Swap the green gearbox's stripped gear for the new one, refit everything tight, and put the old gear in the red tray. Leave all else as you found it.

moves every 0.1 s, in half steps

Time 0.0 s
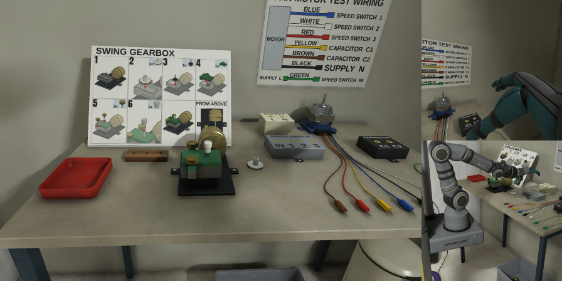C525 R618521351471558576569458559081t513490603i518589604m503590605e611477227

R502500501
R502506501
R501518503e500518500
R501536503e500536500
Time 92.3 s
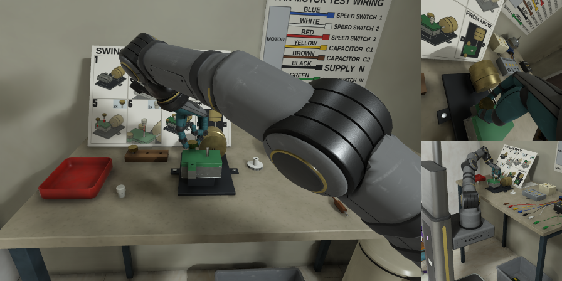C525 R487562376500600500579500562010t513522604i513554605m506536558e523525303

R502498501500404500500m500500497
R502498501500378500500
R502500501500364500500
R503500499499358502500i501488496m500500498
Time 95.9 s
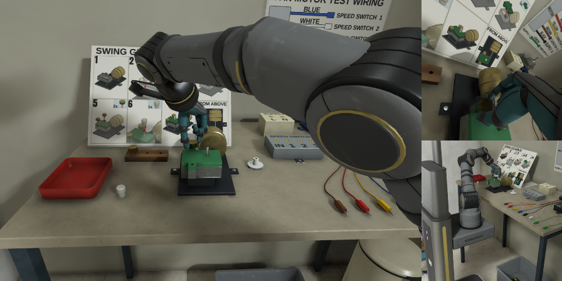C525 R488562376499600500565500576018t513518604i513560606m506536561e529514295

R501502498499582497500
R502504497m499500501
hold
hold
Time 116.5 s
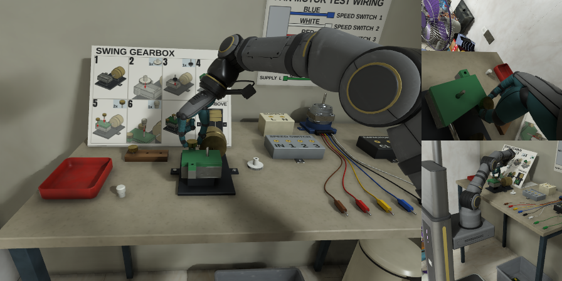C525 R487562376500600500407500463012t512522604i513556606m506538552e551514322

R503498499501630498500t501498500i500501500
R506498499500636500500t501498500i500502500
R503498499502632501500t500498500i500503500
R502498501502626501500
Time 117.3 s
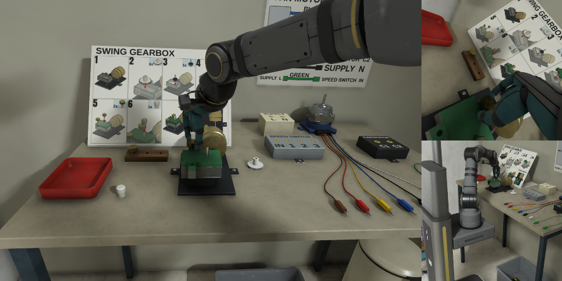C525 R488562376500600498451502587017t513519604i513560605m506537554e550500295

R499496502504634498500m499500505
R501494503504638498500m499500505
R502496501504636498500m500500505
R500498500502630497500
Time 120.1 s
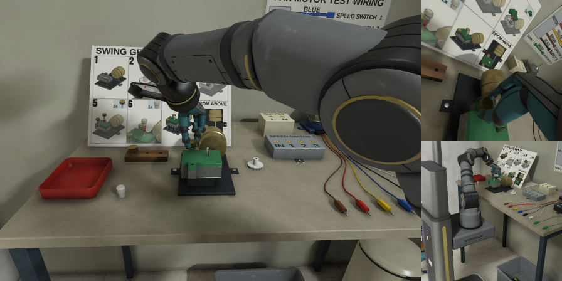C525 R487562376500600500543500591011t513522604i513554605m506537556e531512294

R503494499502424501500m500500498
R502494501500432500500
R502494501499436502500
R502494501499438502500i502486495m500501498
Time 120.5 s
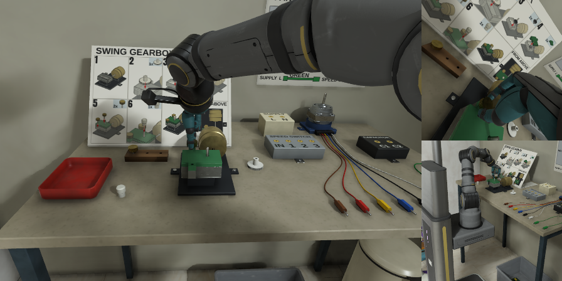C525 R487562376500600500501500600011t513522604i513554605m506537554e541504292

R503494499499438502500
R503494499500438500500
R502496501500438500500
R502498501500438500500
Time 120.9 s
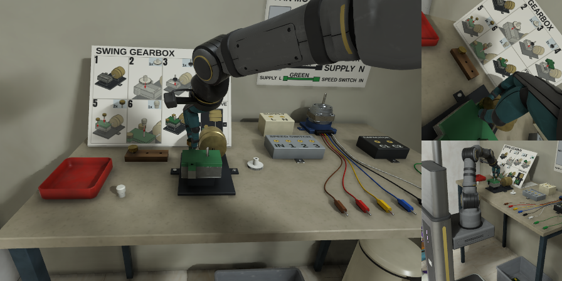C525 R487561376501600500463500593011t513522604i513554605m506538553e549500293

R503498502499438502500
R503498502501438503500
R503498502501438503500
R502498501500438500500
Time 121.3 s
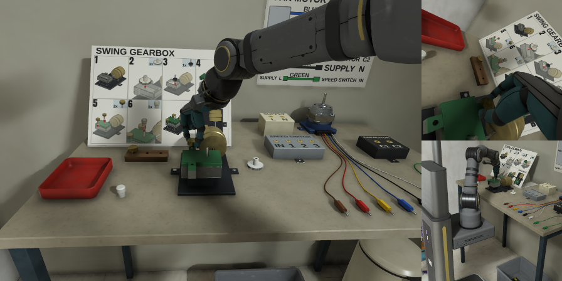C525 R487561376500600500431500573011t513522604i513554605m506538552e554499297

R502498501500436500500
R502498501500436500500
R503498499499436502500t500512497i502487496
R502498501500438500500t500513497i502486496
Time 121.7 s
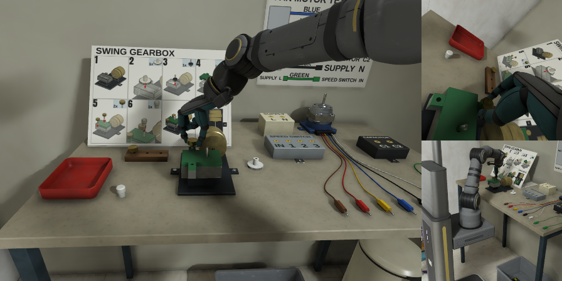C525 R487561376500600500409500541011t512522604i513554605m506538552e556501303

R502498501500438500500t500512497i502487496e490522539
R502500501500438500500t501514496i502486495
R503500499499436502500
R504500501499436502500
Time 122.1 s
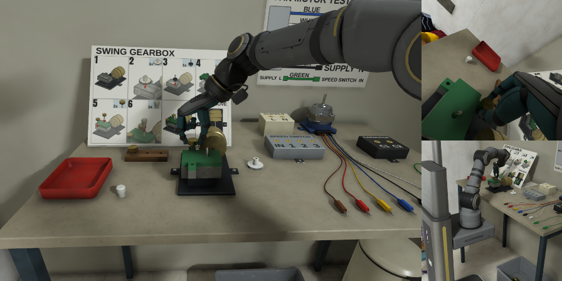C525 R487561376500600500400500504011t512522604i513553605m506538552e554505310

R503498499500438500500
R502498501500438500500
R502500501500438500500
R503500502500438500500
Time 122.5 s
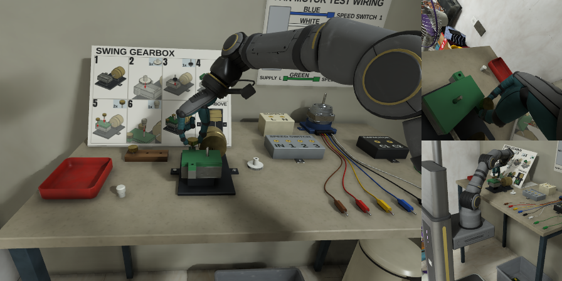C525 R487561376500600500406500465011t512522604i513553605m506538552e551512319

R503500499500440500500
R503502499500458500500
R503504499
R503504499
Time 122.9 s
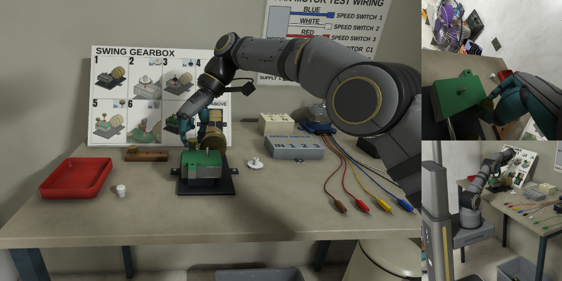C525 R487561376500600501417500445011t512522604i513553605m506538552e548521326

hold
hold
hold
R503498502500502500500t502510498i502489497
R503498502500504500500t501504499i501496499
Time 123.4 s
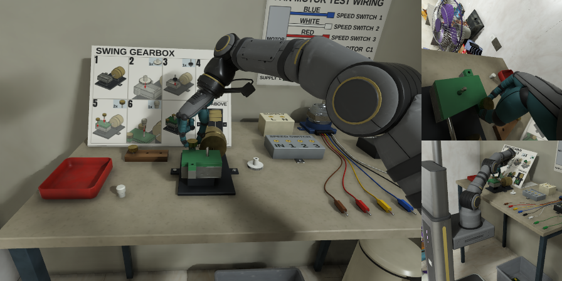C525 R487562376500600500417500445011t512523604i513554605m506538552e548521326

R503498502500508500500t500499500i500501500
R504498501500512500500i500501500
R503498499500518500500t500498500i500501500
R503498499500524500500t500497500i500501500
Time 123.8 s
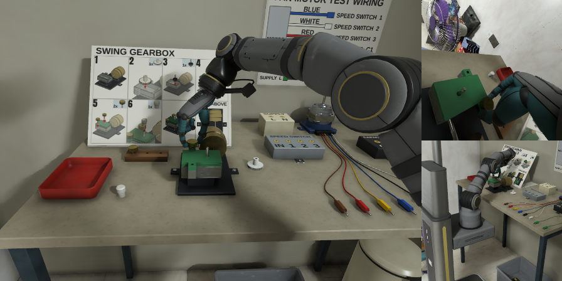C525 R487562376500600500413500451013t512522604i513557606m506538552e549518325

R502498501500542500500t500494500i500505500m500500501
R500498500499560502500i500506499m500499504
R500498500500576500500m500498506
R503498499500586500500t501498500i500502500m499498506
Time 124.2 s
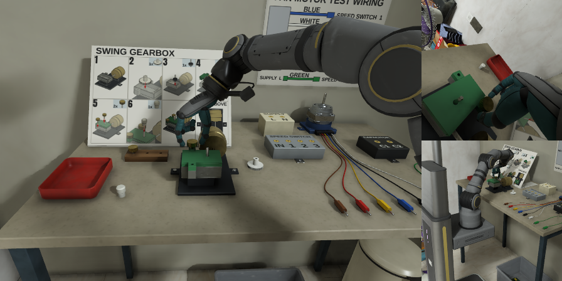C525 R487562376500600500402500481021t512516604i513562605m506537556e553510317

R503498499494590501500m499500505
R503498502488592504500m500500504
R505498503482592509500
R507500505476592513500m500500502
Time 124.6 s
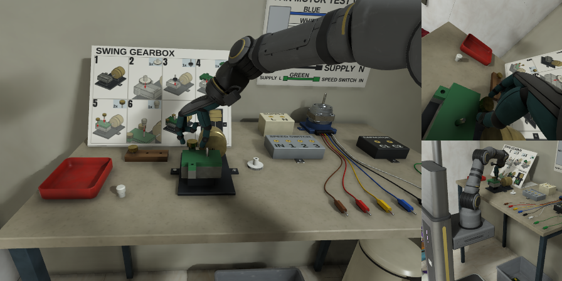C525 R487562376498600495405500530021t513516604i513563605m505536561e555503307

R508500503475592519500
R508500503477592523500
R507500500479592527500
R507500500484590530500
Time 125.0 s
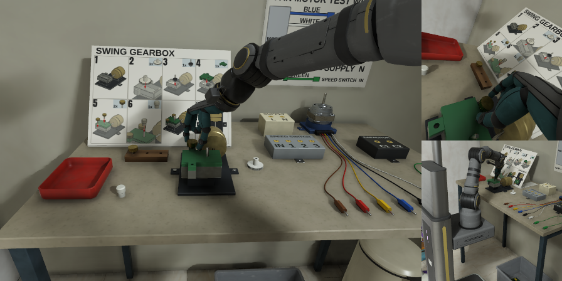C525 R488562376481597486436498577022t513515604i513563605m505536562e557499299

R507500497488588531500
R507500497492584529500
R505502496495580528500e489492453
R505502496501576527500
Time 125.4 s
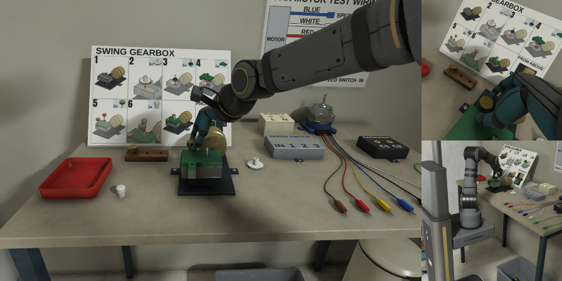C525 R488562376457590498491498600022t513515604i513563605m505536562e558497291

R503504495503576527500
R502502494508580527500
R502498494511580527500
R501494496512556518500
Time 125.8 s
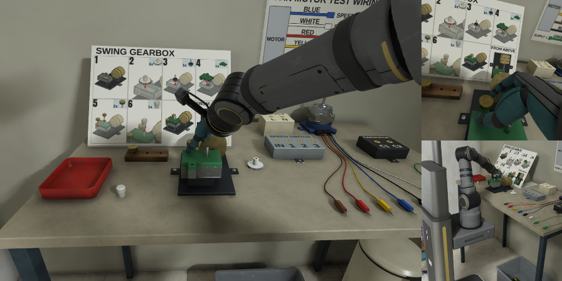C525 R488563375447581524538498593022t513516604i513563605m505536562e549499281

hold
R503496502503510502500
hold
hold
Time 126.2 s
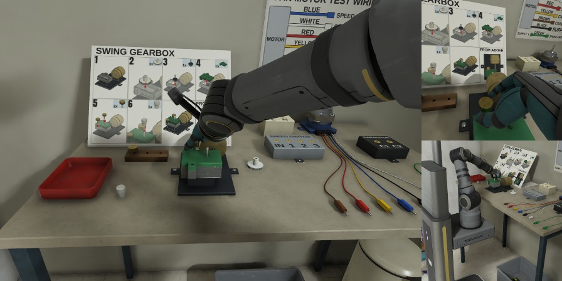C525 R488562375447578533549497587022t513516604i513563605m505536562e545501276

R501498503
hold
R501498503
hold
hold
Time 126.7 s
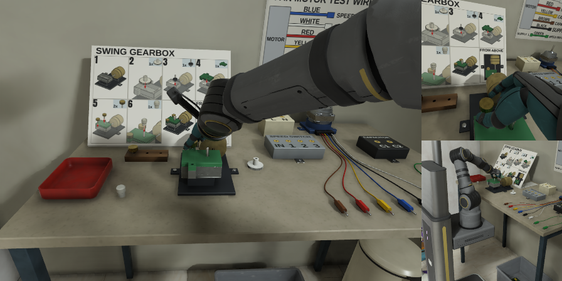C525 R488562376447578533550496587022t513516604i513563605m505536562e545501276

Rt500504500i500495500
hold
Ri500494500
Rt500504500i500494500
Ri500494500
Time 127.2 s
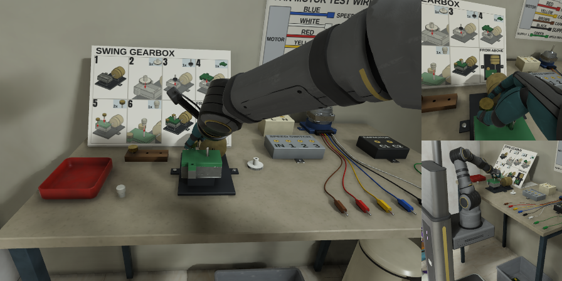C525 R488562376448578533550496587015t513519604i513557606m505536562e545501276

Rt499503500i500494500
Rt500499500i500498499
Rt500505499i501494498m500500499
Rt501510498i502489497m500500497
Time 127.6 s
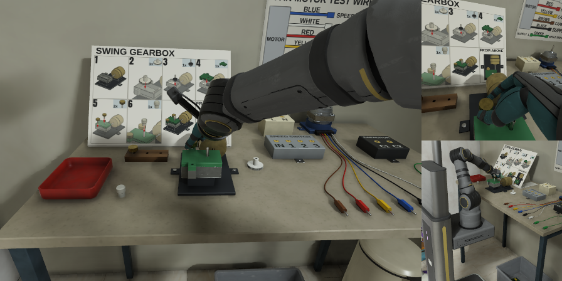C525 R488562376448578533550496587013t513520604i513554605m505536562e545501276

Rt501514497i502487496
R502494501m500500497
R502486501t501514496i502486495m500500497
R502474501
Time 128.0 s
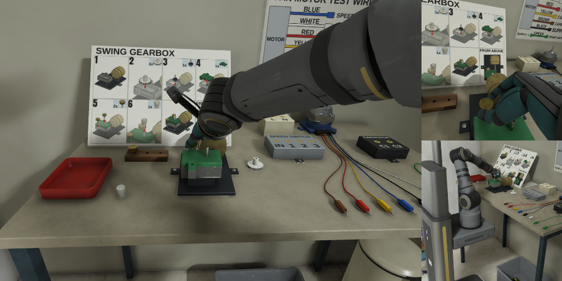C525 R488561376448578533550496587011t513521604i513553605m505536559e545501277

R502466501m500500497
R493466507500494500500
R475476519500486500500
R453496533500476500500m500500498
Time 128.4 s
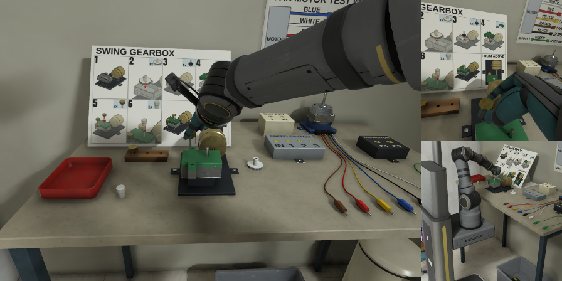C525 R487556376447579532548496588011t513522604i513553605m505537556e547499279

R432516545500468500500
R421534554500460500500
R413544559500456500500i502487496m500501498
R414548560502456501500
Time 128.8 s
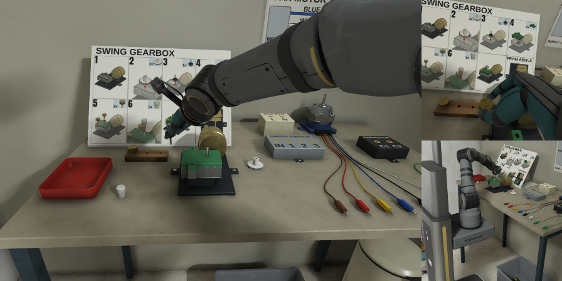C525 R472561385442579519526496596011t513522604i513553605m505537554e541504291

R417548557501456503500
R430542549501462503500
R445532540501470503500
R465518526501480503500
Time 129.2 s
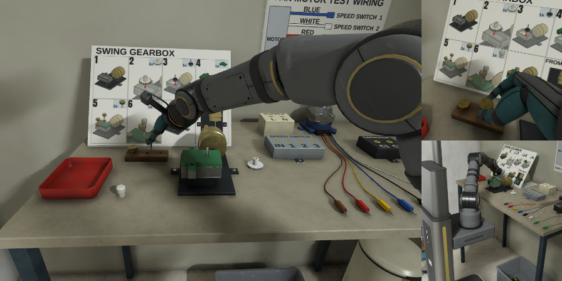C525 R459569393439579505503496600011t513522604i513553605m505538553e539512308

hold
R495502504
hold
hold
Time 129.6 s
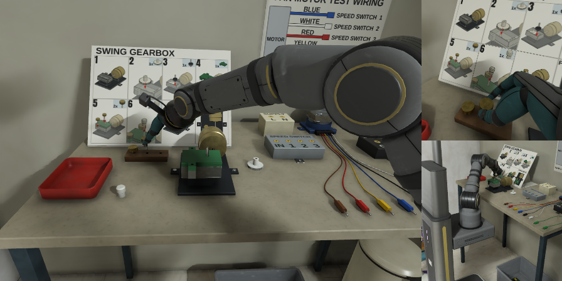C525 R457570395438579502499496600011t513522604i513553605m505538553e539514312

hold
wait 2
R502504501499500502500
R502508501
R503510502
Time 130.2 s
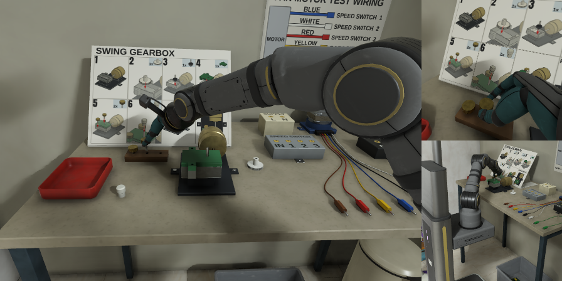C525 R456571395438578502499496600011t513522604i513553605m505538553e539514312

R503510502
R503510502498500499500
R502512501
R502510501
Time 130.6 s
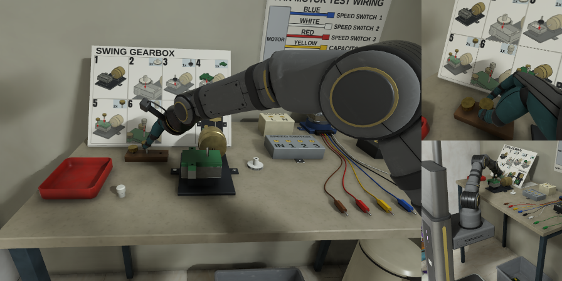C525 R456573395438579501499497600011t513522604i513553605m505538553e539515313

R503510499
R503510499t502513497
R502512501
R502512501
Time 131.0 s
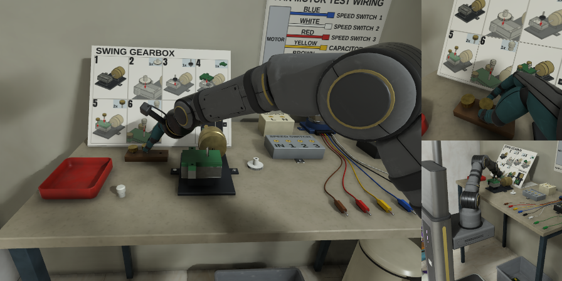C525 R456575395438579501499497600011t513522604i513553605m505538553e538515313

R502510501
R503506499
hold
hold
